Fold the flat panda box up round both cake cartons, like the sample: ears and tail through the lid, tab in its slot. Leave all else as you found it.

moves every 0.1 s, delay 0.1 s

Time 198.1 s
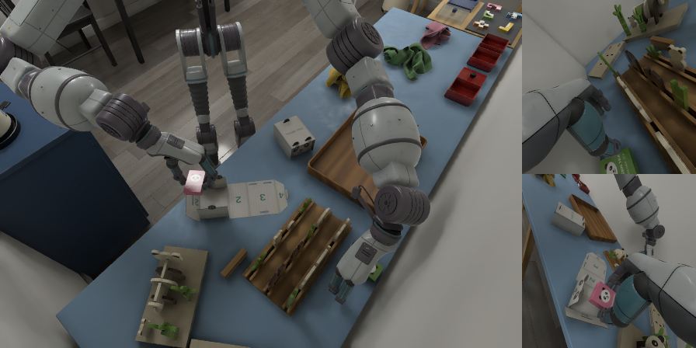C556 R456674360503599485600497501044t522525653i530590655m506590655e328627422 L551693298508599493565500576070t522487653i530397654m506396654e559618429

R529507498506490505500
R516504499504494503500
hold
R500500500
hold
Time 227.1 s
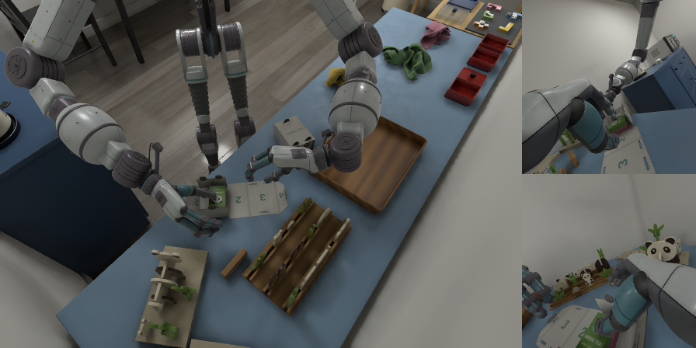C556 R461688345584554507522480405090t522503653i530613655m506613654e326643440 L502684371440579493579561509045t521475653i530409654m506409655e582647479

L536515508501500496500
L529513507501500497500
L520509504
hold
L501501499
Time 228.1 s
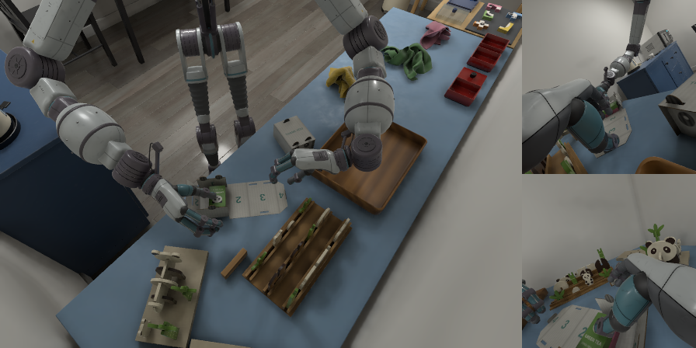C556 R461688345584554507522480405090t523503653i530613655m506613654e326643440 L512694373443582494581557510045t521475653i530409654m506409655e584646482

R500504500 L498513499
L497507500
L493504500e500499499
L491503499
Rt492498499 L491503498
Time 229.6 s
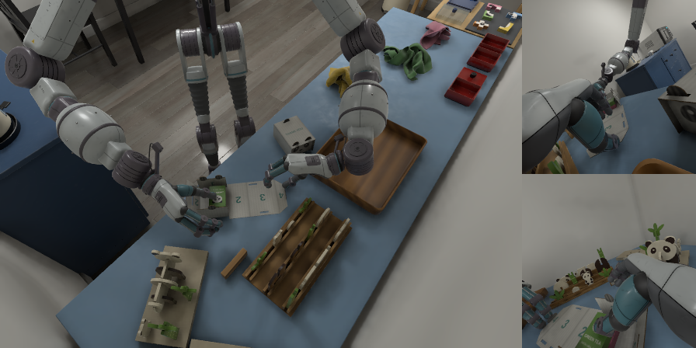C556 R461689345584554507522480404090t523503653i530613655m506613654e326643440 L508695373444583494582556510048t521478654i530409654m506409655e583647481

Rt491497499 L496498499t500498500
L497496499t500496499
L497493499t500494499
L497491499t501493499
Rt491498499 L497491499t501492499
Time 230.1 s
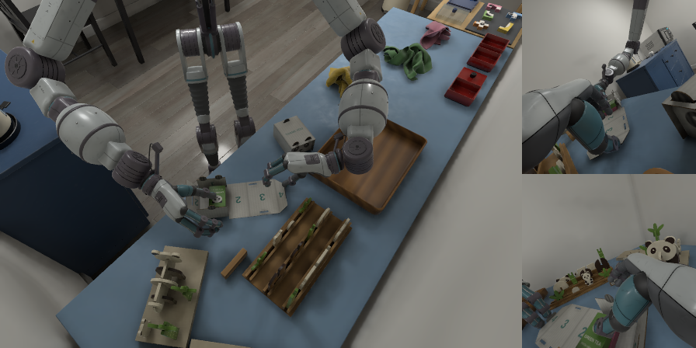C556 R461688345584554507522480404091t522502653i530613655m506613654e326643440 L508691373444583494582556510050t521480653i530409654m506409655e583646481

Rt491499499 L497492499t501491499
L497493499t501490499
hold
Lt500490499
Rt492500500 Lt500491499
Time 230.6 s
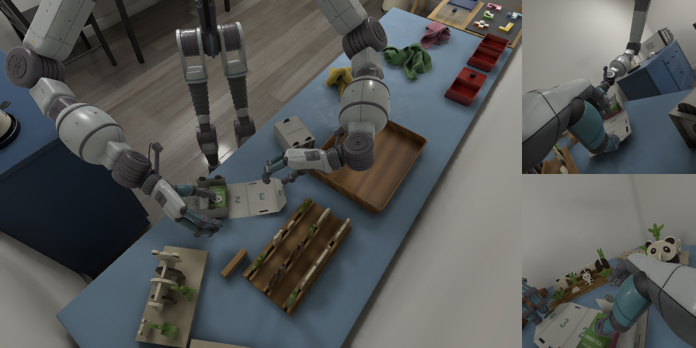C556 R461688345584554508522480404090t522502653i530613655m506613654e326642440 L507689373444583494582556510045t521475653i530409654m506409655e584646481

hold
Lt500497500
L500499500t500504501
Rt491499499 L498492500t500506501
L496484500
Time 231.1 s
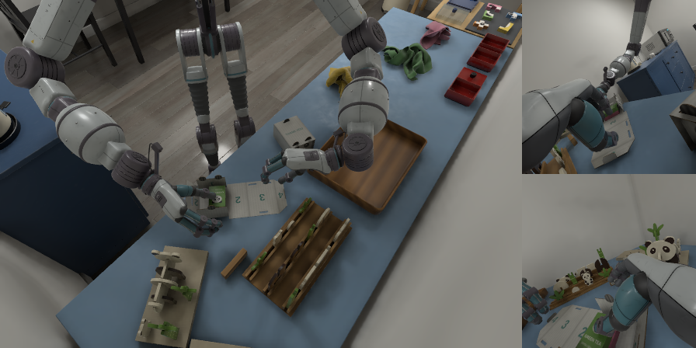C556 R460688345584554508522480404090t522503653i530613655m506613654e326642440 L506688373443582494582557510042t522472653i530409654m506409655e584646481

L493479499
L490479499e506493498
L488479499e505493497
L487480498e503495496
L485479497
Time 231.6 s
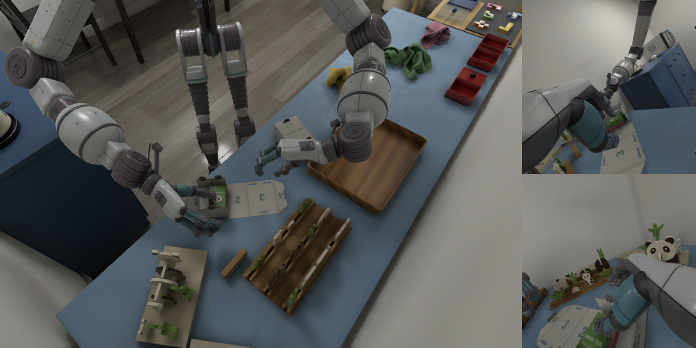C556 R461688345584554508522480404090t522503653i530613655m506613654e326643440 L501676372444582494582557510044t522474653i530409654m506409655e586642480

L483480498
L480481497
L479482497
L477482497
Rt491498499 L474482497e496497489
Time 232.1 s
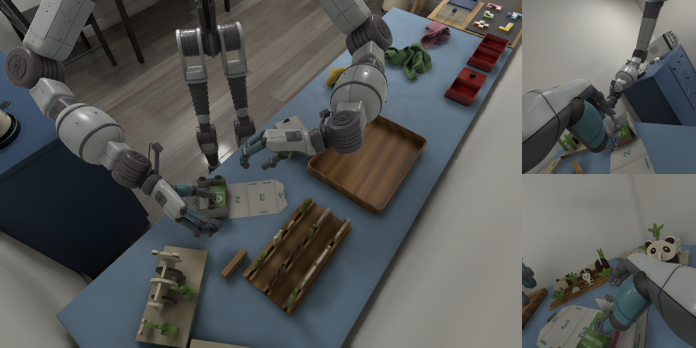C556 R461688345584554508522480404090t522503653i530613655m506613654e326643440 L488664371444582494582557510044t522474653i530409654m506409655e585641475

L472485496e495497488
L471486496
L469488496
L467490496
L468492496
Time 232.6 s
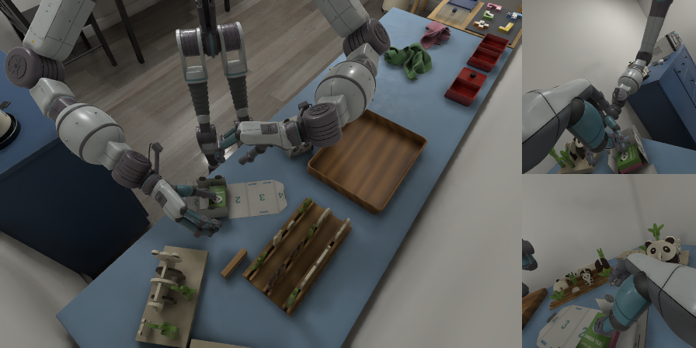C556 R461688345584554507522480404090t522503653i530613655m506613654e326643440 L471657370444582494582557510044t522474653i530409654m506409655e580641468

L468495496e489502486
L471499496499500502500e488504489
L476504495499500504500
L483513492499500508500
L489521490499500513500
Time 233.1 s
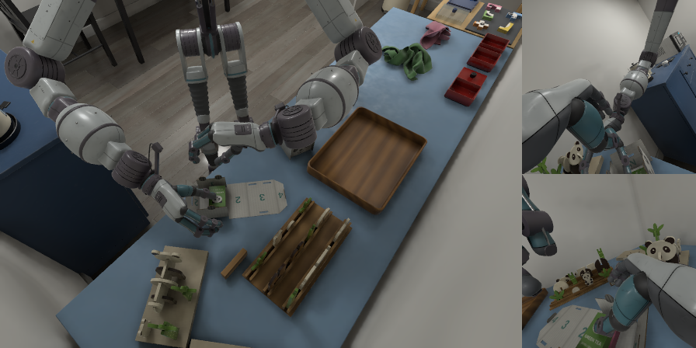C556 R461688345584554507522480404090t522503653i530613655m506613654e326642440 L458659367437577493577564509044t522474653i530409654m506409655e572646463

L493524489498500515500
L495523488498500514500
L501521490499500509500
L507519493499500504500
L510516495500500498500e502498499
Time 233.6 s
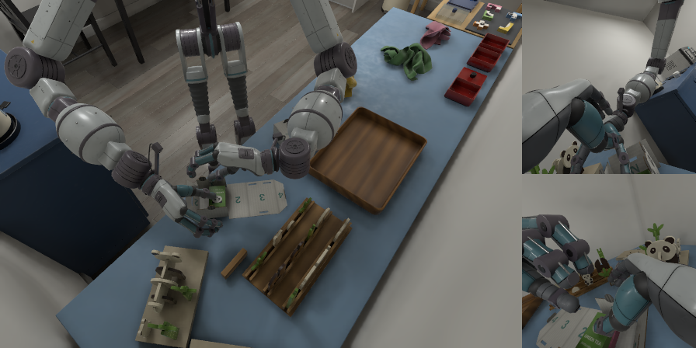C556 R461688345584554507522480404090t523503653i530613655m506613654e326643440 L457669362424564492564577507044t522474653i530409654m506409655e559658466

L509515497501500494500e508492496
L506508498
hold
hold
hold
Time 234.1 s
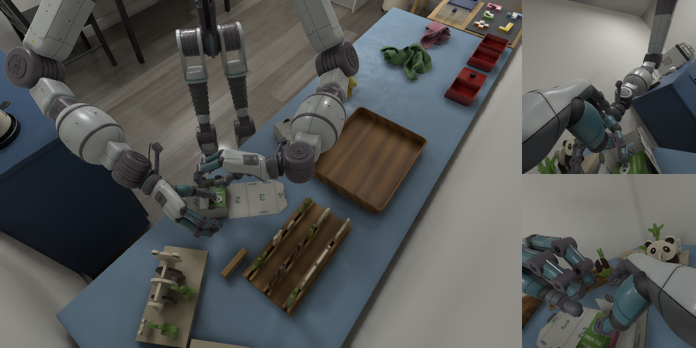C556 R461688345584554507522480404090t522503653i530613655m506613654e326643440 L460673362427568493568573507044t522474653i530409654m506409655e561656466

L510500500
L523500502500500499500
L538502506500500497500
Rt491498498 L548506510501500495500e529488516
L553512514502500493500e533485519
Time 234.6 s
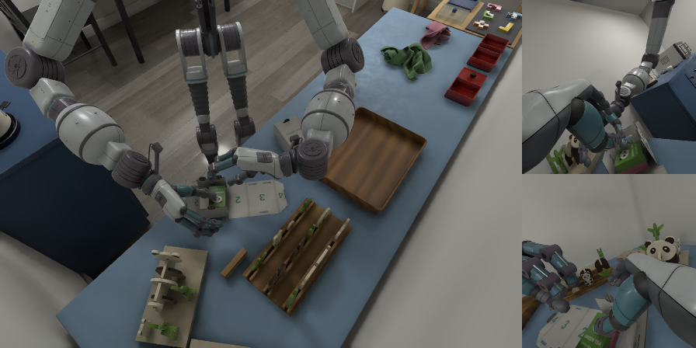C556 R461689345584554507522480404090t522503653i530613655m506613654e326643440 L475674364430571492571570508044t522474653i530409654m506409655e569653470

L554517515502499491500e531485520
L549518514501499492500e526487519
Rt491499500 L543516512501500494500
L540517510501500495500
Rt491500500 L539516509501500495500
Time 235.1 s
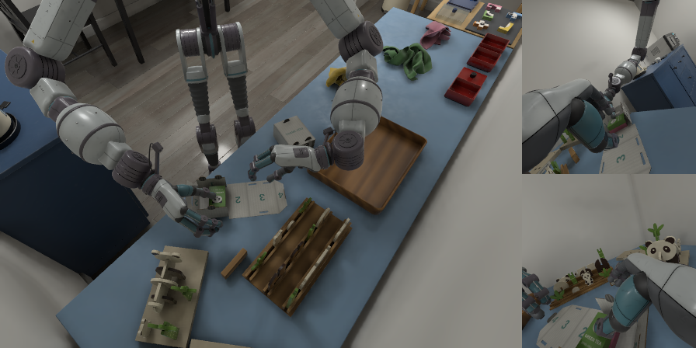C556 R461688345584554507522480404090t522503653i530613655m506613654e326643440 L501683371440580493579560510044t522474653i530409654m506409655e582647480

Rt491500499 L533514507
L525511505501500498500
L513507503
Le504495500
hold
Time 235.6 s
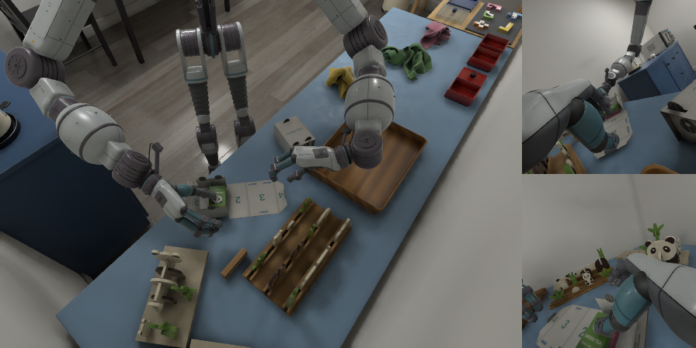C556 R461689345584554507522480404089t522503653i530613655m506613654e326643440 L513688374443582493581558510044t522474653i530409654m506409655e586645484

L500500499500500499500
L500503500
L498510499
L495518498500501500500
L495519498
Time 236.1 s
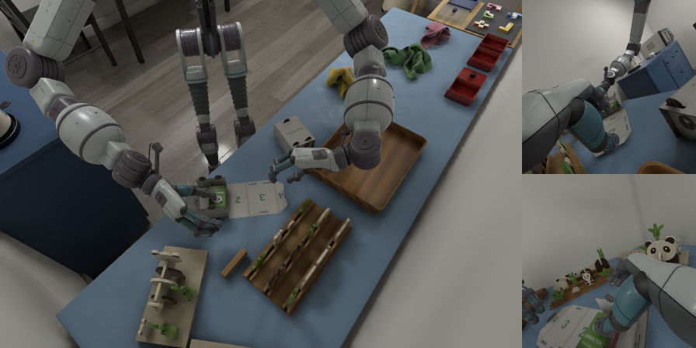C556 R461689345584554507522480404089t522504653i530613655m506613654e326643440 L511693374443582494582557510044t522474653i530409654m506409655e584646483

L497515498
L496508498
L494503499
Rt490499500 L494501499
L495501499t500502500
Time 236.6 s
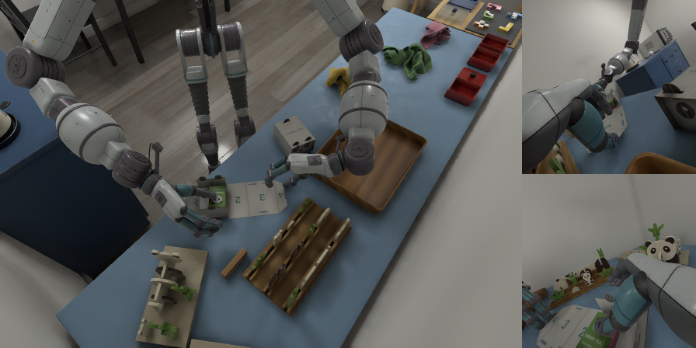C556 R461688345584554507522480404089t522504653i530613655m506613654e326642440 L509695373444582494582557510044t522474653i530409654m506409655e582648482

L496500499
Rt490498499 L496498499
L496496499
L497494499t500498500
Rt490497498 L497492499
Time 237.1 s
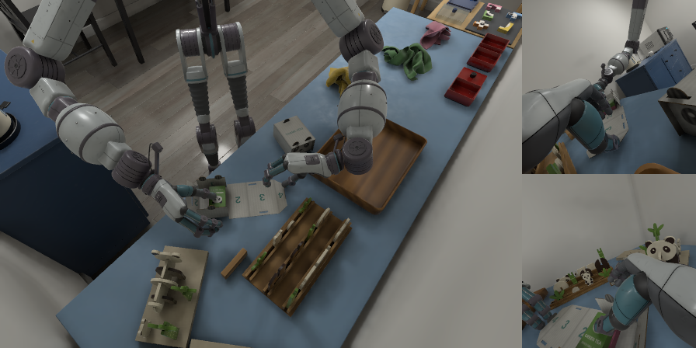C556 R461688345584554508522480404089t522504654i530613655m506613654e326642440 L508694373444583494582556510048t521478653i530409654m506409655e582648482

L497490499t500495500
L497489499
Rt491497499 L497489499t500494499
L498493499t500494499
Lt500494499
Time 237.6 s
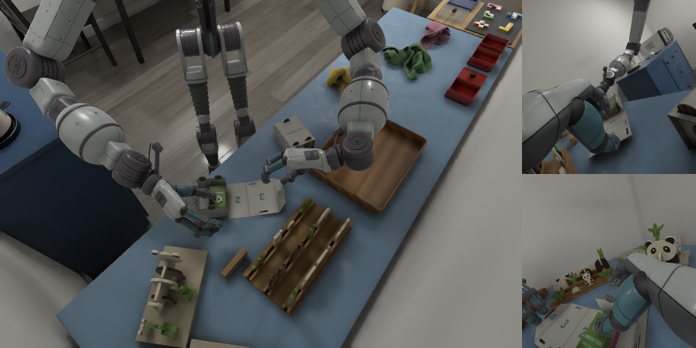C556 R461688345584554507522480404090t522503653i530613655m506613654e326642440 L507688373444583493582556510046t521476653i530409654m506409655e583647482

Lt500495499
hold
hold
hold
hold
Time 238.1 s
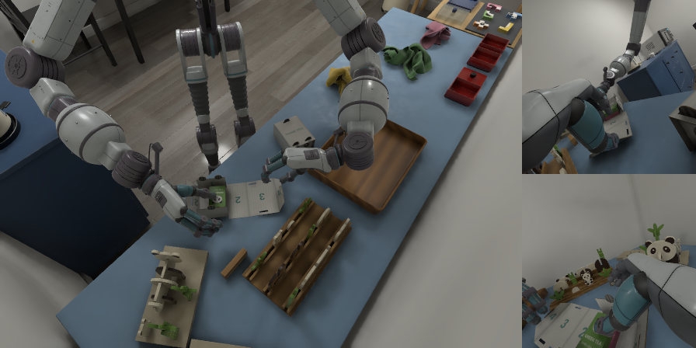C556 R461688345584554507522480404090t522503653i530613655m506613654e326642440 L507688373444582494582557510044t521474653i530409654m506409655e583647482

L496493499t500497500e504496499
Rt491497498 L493485498
L491481498t500498500
Rt491496499 L490481499t500501500
L488480498t500503501
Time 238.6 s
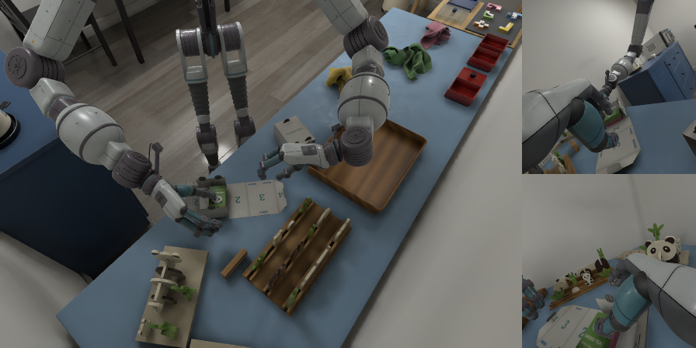C556 R461688345584554507521480404090t522503653i530613655m506613654e326643440 L503680373444582494582557510042t521472653i530409654m506409655e585645481

Rt491497499 L486481498
Rt491498499 L484481498t500502500
L482481498
L481482497e500495493
L480483497
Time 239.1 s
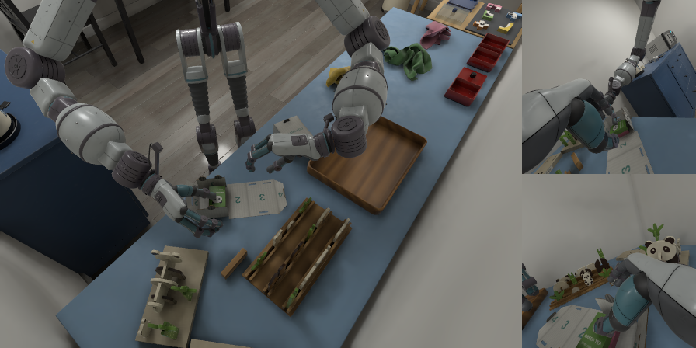C556 R461688345584554507521480404090t522503653i530613655m506613654e326643440 L493669372444583494582556510045t521475653i530409654m506409655e585643478

L478483497
L475485497
L475486497
L473487497
L472489497e493499488
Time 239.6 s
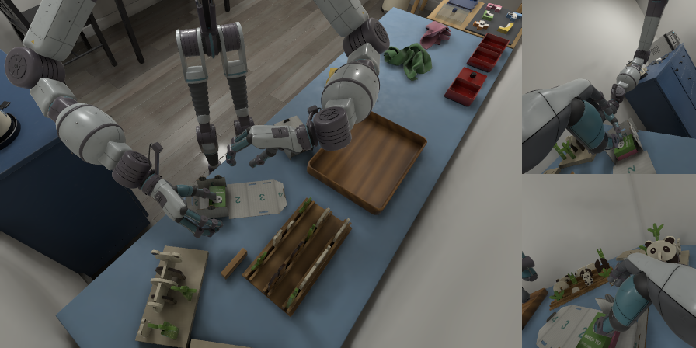C556 R461688345584554507522480404090t522503653i530613655m506613654e326643440 L480662371444582494582557510045t521475653i530409654m506409655e582643472

L471490496e493499487
L470492496e491501487
L470495497
L472497496499500501500
Rt490498499 L474502495499500503500
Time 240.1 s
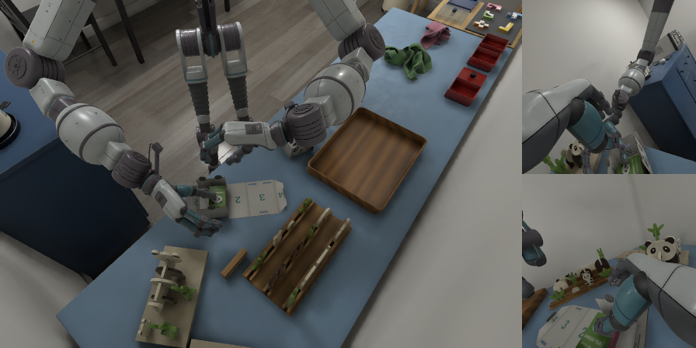C556 R461688345584554507522480404090t522503653i530613655m506613654e326643440 L463658369443582493581557509045t521475653i530409654m506409655e576643465

L479510492499500509500
L484517488498501515500
L490522488498501516500
L494522488498500514500
L501520490499500508500e482513502
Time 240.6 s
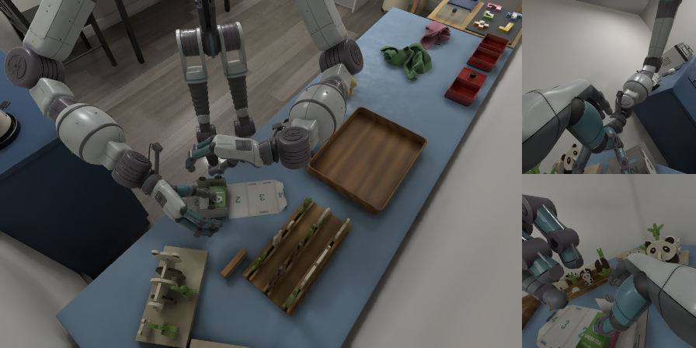C556 R461688345584554507522480404090t522503653i530613655m506613654e326643440 L456665364426567492566574507045t521475653i530409654m506409655e560657466

L508518493500500503500e494504500
Rt490497498 L511515495500500498500
L509515498501500494500
L505508498
L502503499500500498500
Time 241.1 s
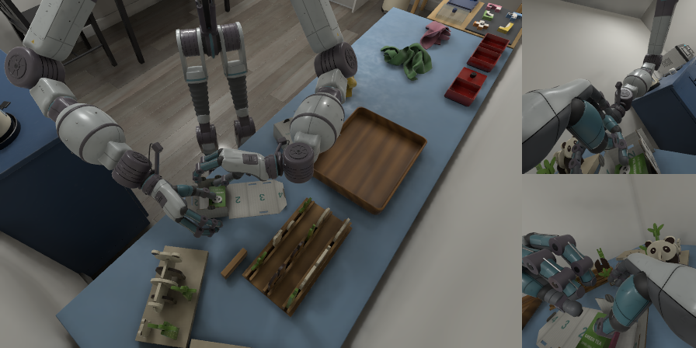C556 R461688345584554507522480404090t522502653i530613655m506613654e326643440 L460673362427568493568573507045t521475653i530409654m506409655e560657466

Rt491499499
hold
Rt491499499 L502500500
Rt491500500 L510500500
L522500502
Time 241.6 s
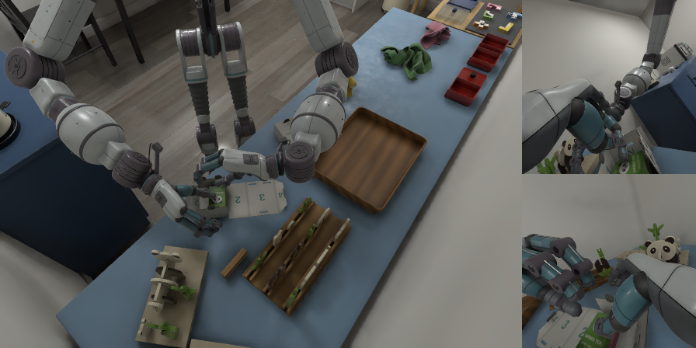C556 R461688345584554507521480404090t522503653i530613655m506613654e326643440 L463673362428569493568573507045t521475653i530409654m506409655e561656466

L537502506500500497500e521492511
Rt490500499 L548506510501500495500e529487515
L554510513501499493500e532485519
L554514515502499491500e531485520
L549515514502500492500e526487518
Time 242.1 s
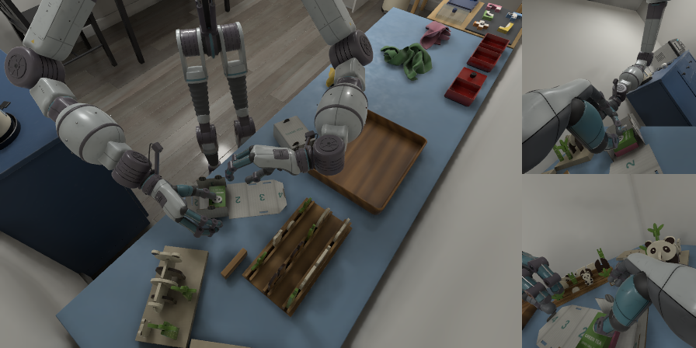C556 R461688345584554508522480404089t522504653i530613655m506613654e326642440 L490678368437577493577564509045t521475653i530409654m506409655e576650475

L543516511501500494500e520490515
Rt491499499 L540517509501500495500e516492513
L538516508501500496500e513493511
L533515507501500497500e510494509
L525512505501500497500
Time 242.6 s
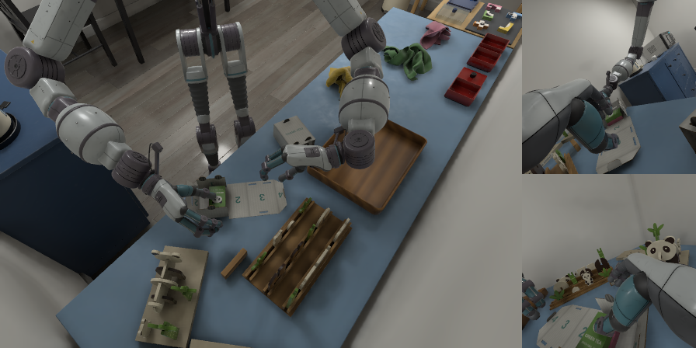C556 R461688345584554507522480404089t522504653i530613655m506613654e326643440 L509686373442581493581558509045t521475653i530409654m506409655e585646482

Rt491498499 L513507502
hold
hold
hold
L498510499
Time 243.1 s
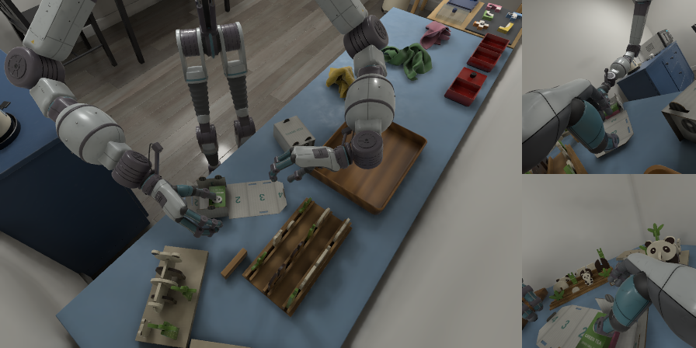C556 R461688345584554507522480404089t522503653i530613655m506613654e326643440 L513688373444582493582557510045t521475653i530409654m506409655e585645483

L497520499
L496521499500499501500
L497514499
L497507499
L496503499
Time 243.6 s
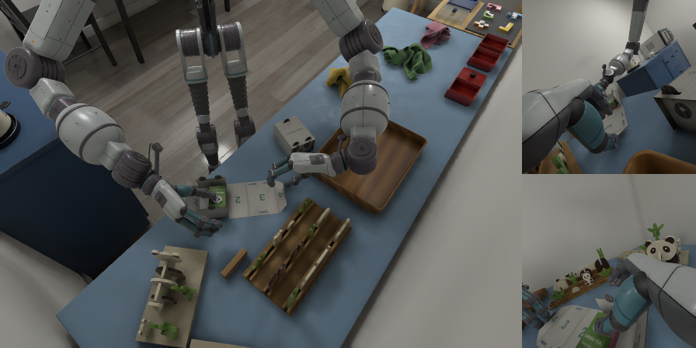C556 R461688345584554507522480404089t522503653i530613655m506613654e326643440 L511695373443582493581558510045t521475653i530409654m506409655e582649483

L496501499
L496499499
Rt491498499 L496497499
L496495499
L495493499
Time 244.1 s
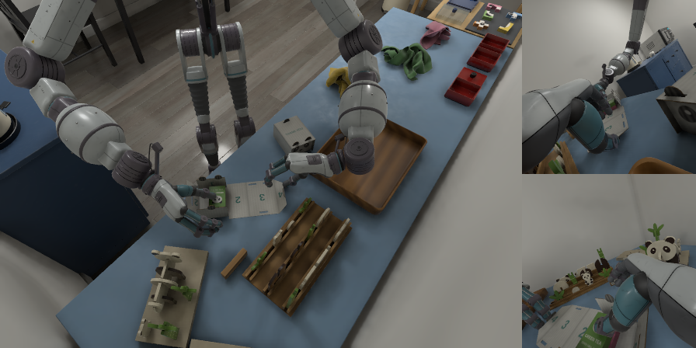C556 R461688345584554507522480404089t522503653i530613655m506613654e326643440 L509694373443582493581557510046t521476653i530409654m506409655e582649483

L494491499
Rt491497499 L494488499500500501500t500498500
L494485499499500502500e503496499
L493482499499500504500t501497500
L492482498500500505500
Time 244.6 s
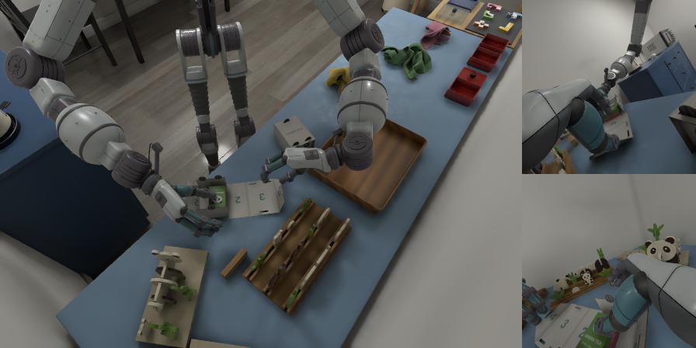C556 R461688345584554507522480404090t522503653i530613655m506613654e326642440 L505685373440580492579560510046t521476653i530409654m506409655e583647483

L489483498500500505500
L487481498499500505500t500497500
L485481498499500504500
L483482498499501504500
L481482498e498500495
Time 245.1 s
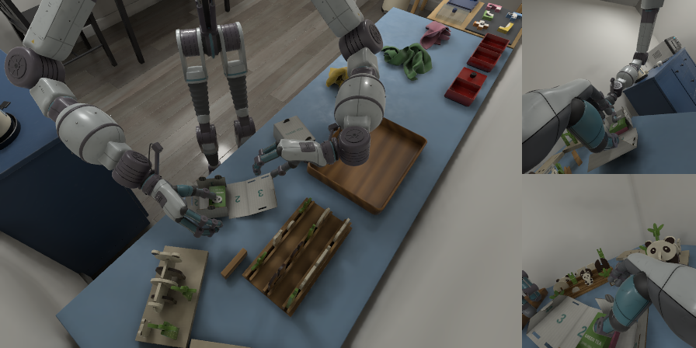C556 R461688345584554507522480404090t522503653i530613655m506613654e326642440 L497675372434575492575566508044t521474653i530409654m506409655e581649482

L479483497500500502500t501499500e499498494
L478482497
L477483497t501500500
Rt491498500 L476485497
L474487497
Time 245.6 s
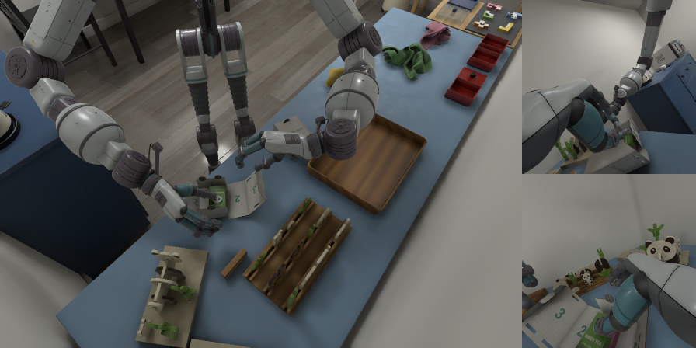C556 R461688345584554507522480404090t522503653i530613655m506613654e326642440 L486666371434575492574567509043t522473653i530409654m506409655e580648478

L472488496t500501500
Rt491497499 L471490496e493500489
L472493496
L473494497
Rt491497498 L474497497
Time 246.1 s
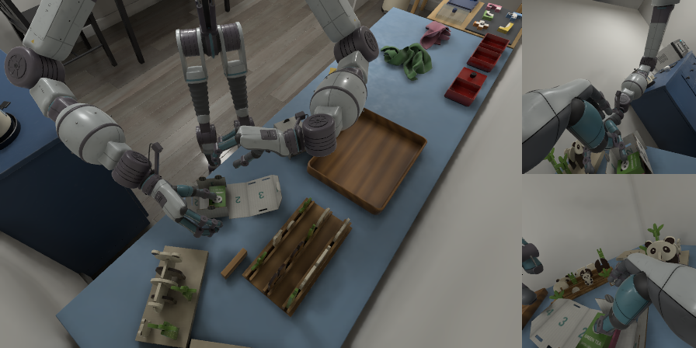C556 R461688345584554507522480404089t522503654i530613655m506613654e326642440 L469661370434574492574567509044t522474653i530409654m506409655e575649472

R501504501t491496498 L478498497
L487500498
hold
hold
hold
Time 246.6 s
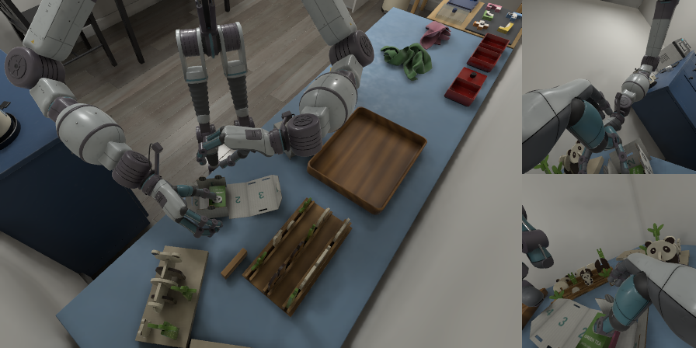C556 R461688345584554507522480404090t522503653i530613655m506613654e326642440 L464660369434574492574567509044t522474653i530409654m506409655e572650470

hold
Rt491497498 L510503500500500499500t500504500i500497500m500497500
L523506502501500498500t500507500i500493500m500493500e513494507
L540509503501500497500t500510500i500491500m500491500e520491513
L552512504501500496500m500493500e522489517
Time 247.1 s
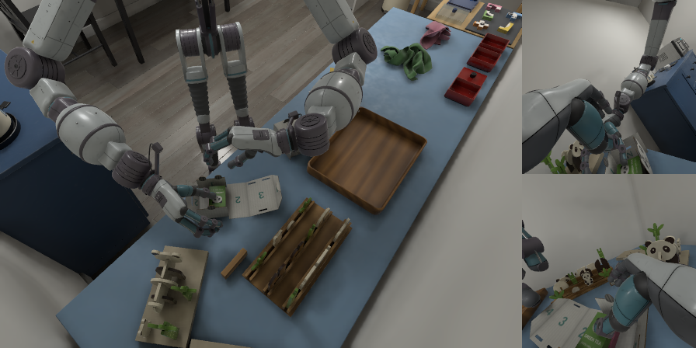C556 R461689345584554507521480404090t523503653i530613655m506613654e326643440 L474663370436576492576565509057t522481653i530403655m506403655e577648473

L557515505501500496500e521489518
L556517504501500496500e519489516
L552524504501500495500e515492514
Rt491499499 L546529503501500495500e511495511
Rt491499500 L531536502e502501507
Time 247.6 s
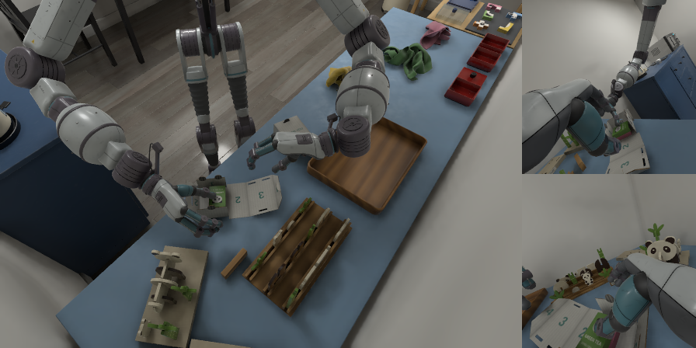C556 R461688345584554507522480404090t522502652i530613655m506613654e326643440 L503674372442581492580559510065t522485653i530400654m506399655e586643481

Rt491500500 L514539501500501498500e495507503
L502535500
Rt491500499 L497529499
L497516498
hold
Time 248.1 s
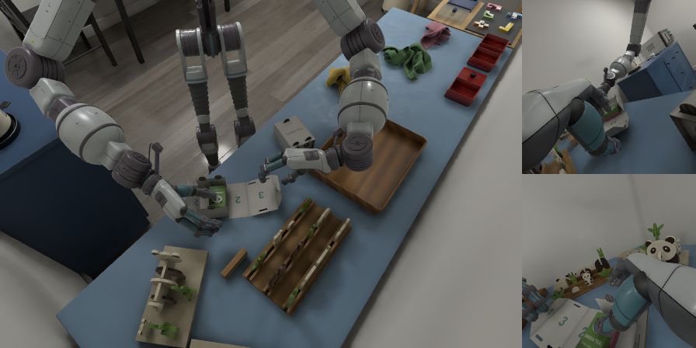C556 R461689345584554507522480404089t523503653i530613655m506613654e326643440 L506690373443582493581558509065t522485653i530400654m506399655e582648482

hold
hold
L496506500500499502500
L492511499500499504500
L489510499500500504500
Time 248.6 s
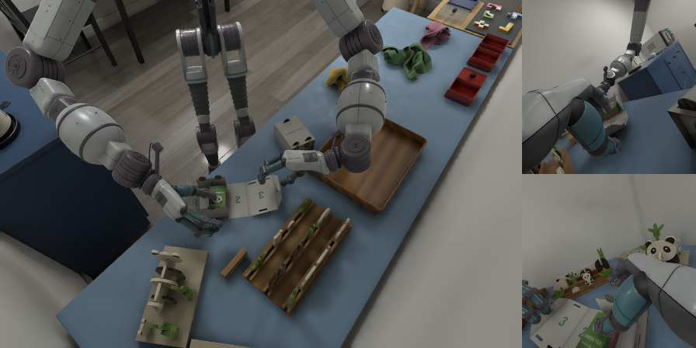C556 R461689345584554507522480404089t522504653i530613655m506613654e326643440 L504693373440580492579560510065t522485653i530400654m506399655e581650482

L488504497500500504500
L487502498500500503500
L486501499500500503500
Rt490499499 L488499498
L491498498e499499498
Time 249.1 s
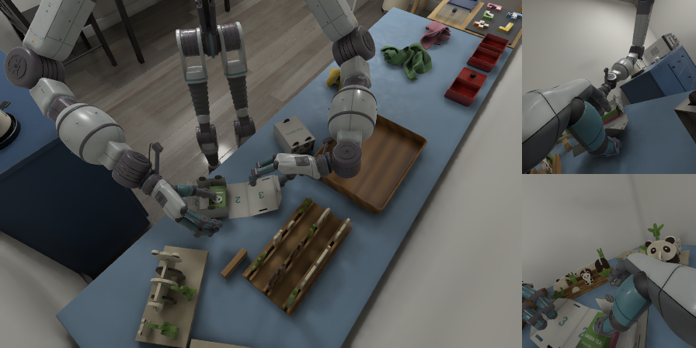C556 R461689345584554507522480404089t522503653i530613655m506613654e326643440 L497693372436577492576564510065t522485653i530400654m506399655e576653481

L493494498e502497498
L495491499e503497499
L495489499
Rt490498499 L494486498
L492485497500500499500
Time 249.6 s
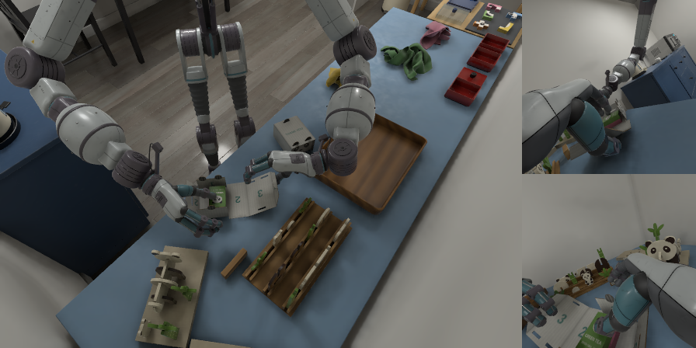C556 R461688345584554507522480404089t522504653i530613655m506613654e326643440 L494687371437577492576564510065t522485653i530400654m506399655e577652480

L491483497
L489481496500500499500
L487482496
L485481496
L483481495e500495491
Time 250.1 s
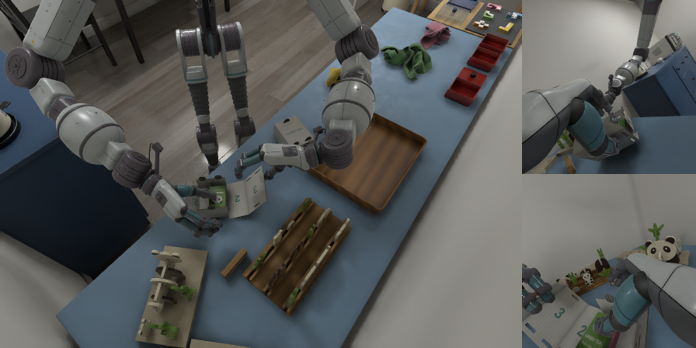C556 R461688345584554507522480404089t522503653i530613655m506613654e326643440 L486676370438578492577563510065t522485653i530400654m506399655e578650477

L481483494
L480485495
L481487496
L483488495
L489494497
